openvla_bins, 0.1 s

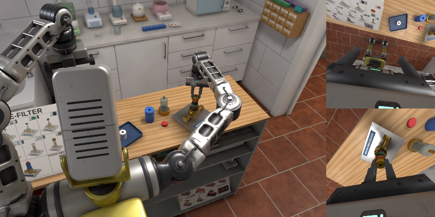R 163 -65 1205, -1 73 68, -99 -10 10, 24. L -277 -83 768, -1 73 69, 94 -23 26, 110. Base. Camera 931, 1 -73 -68

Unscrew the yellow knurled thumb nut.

128 128 128 128 141 140 82 128 128 128 128 128 128 255 128 128 128
